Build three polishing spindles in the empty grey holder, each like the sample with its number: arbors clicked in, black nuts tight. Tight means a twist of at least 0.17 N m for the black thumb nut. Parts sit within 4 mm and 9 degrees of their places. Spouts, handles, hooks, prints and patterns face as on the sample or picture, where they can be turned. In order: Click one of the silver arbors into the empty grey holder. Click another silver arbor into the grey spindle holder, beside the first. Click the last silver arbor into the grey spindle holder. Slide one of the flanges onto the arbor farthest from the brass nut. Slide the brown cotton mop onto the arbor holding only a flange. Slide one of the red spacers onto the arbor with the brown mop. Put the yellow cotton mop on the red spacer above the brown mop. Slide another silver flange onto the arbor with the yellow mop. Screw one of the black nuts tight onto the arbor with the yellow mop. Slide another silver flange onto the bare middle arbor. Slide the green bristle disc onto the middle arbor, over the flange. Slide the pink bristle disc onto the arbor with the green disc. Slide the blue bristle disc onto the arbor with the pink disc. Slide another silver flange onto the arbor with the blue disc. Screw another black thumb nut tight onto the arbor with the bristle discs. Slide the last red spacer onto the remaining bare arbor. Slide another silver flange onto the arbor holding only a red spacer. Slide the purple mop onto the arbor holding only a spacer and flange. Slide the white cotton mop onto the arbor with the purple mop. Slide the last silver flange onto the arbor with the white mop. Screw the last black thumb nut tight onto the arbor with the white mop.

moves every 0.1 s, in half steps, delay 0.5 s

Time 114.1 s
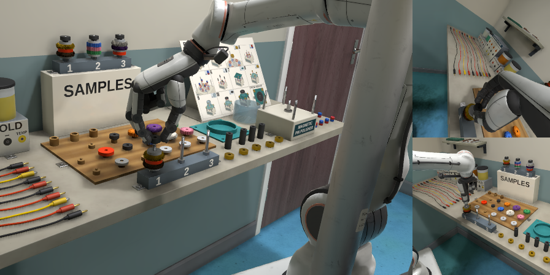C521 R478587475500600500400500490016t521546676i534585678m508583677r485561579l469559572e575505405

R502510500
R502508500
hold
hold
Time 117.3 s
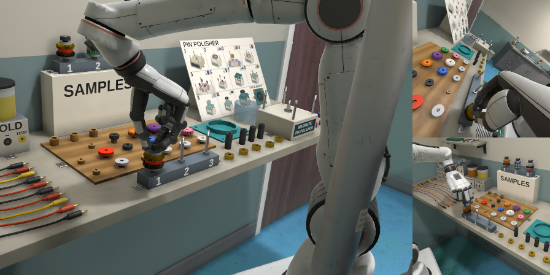C521 R479590474499600502592500538016t521545677i534583678m508582677r485561579l469559572e544509422

R502500500498592502500
R502498500498586502500
R502498500498582504500t505519494i498492497
R502498500498570504500
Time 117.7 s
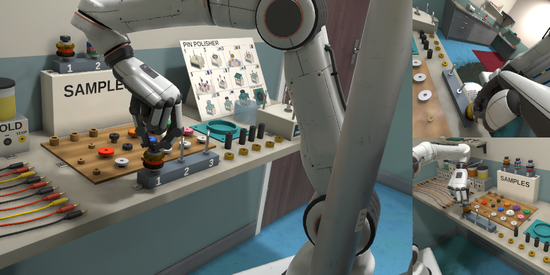C521 R478591474500600501590500457016t520546676i534584678m508582677r485561579l469559572e534514433

R502498500498552504500
R502498500499528506500
R502498498499512506500
hold
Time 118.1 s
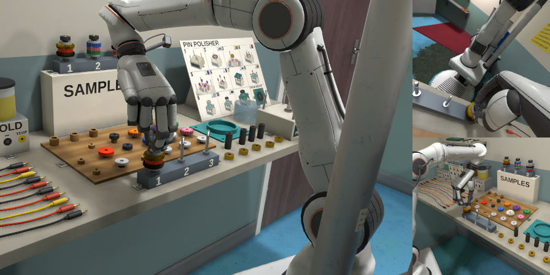C521 R478591474502600501543500410016t520546676i534583678m508582677r485561579l469559572e539514437

hold
R502498498498494502500t502514497i498493498m500495498
R502498498498488500500t501505499i499497499m500498499
R502498498500482500500t500499500i500501500m500501500
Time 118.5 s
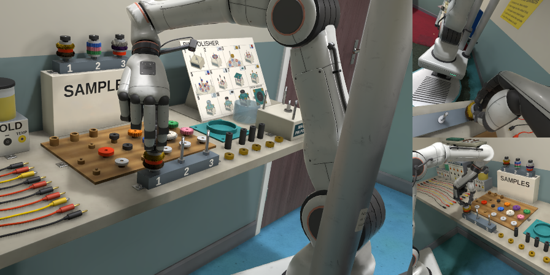C521 R478591474501600501512501401016t521546676i534584678m508582677r485561579l469559572e543512437

R502500498500472500500i500501500
R504500500500456500500t499499500i500502500m500502500
R504500500500442500500t500498500i500502500m500503500
R502500498500428500500t500496500i500506500m500508500r500499502l500499502
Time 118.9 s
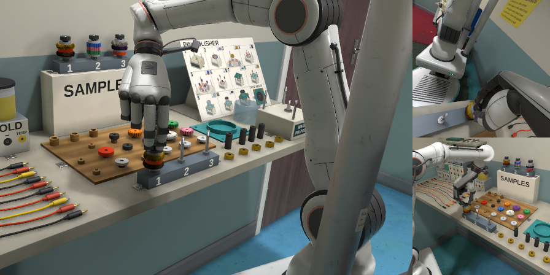C521 R478591474500600500514500401017t522545677i534585678m508582677r485561579l469559572e542512437

R502500498500420498500m501510501r501496504
R502500498500410498500t500499500r500498508l501497507
R504500498500402498500m500502500r500499506l501499504
R504500498502392498500m500499500r500500504l501498508
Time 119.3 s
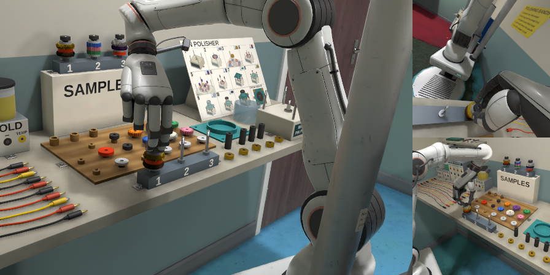C521 R478591474499600500540500408021t522543677i534587678m508584677r485561579l469559572e538514437

R504498500502388498500r500500503
R504498500502390498500r500500503l501499505
R504498500500390500500r500500503
R504498500500390500500r500500503
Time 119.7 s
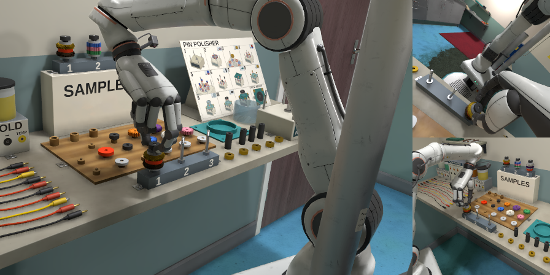C521 R478591474499600499586501450031t522540677i534592678m509593678r486558586l469557577e535514432

R504496500502388502500r500500503
R502498500502388502500
R502498498500394502500
R502498500500396502500
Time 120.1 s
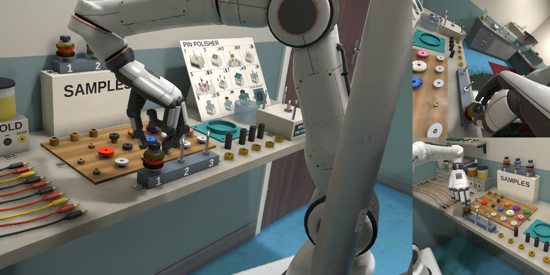C521 R479591474500600499595500530030t522541677i534592678m509592678r486558590l469555584e545508421

R502498500500398504500
R502498500499404506500
R502498500499422506500
R502498500499440506500
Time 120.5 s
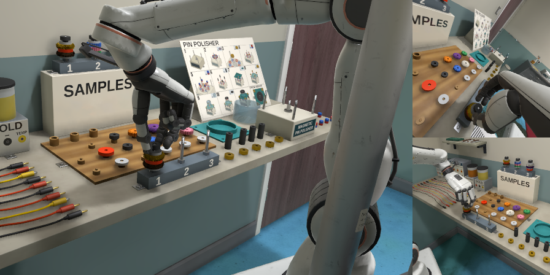C521 R479591474501600499541500591031t522540677i534592678m509592678r486557593l470555584e568504413

R500498500499448506500
R500498500500450504500
R500496502500454504500
R500496502500456504500
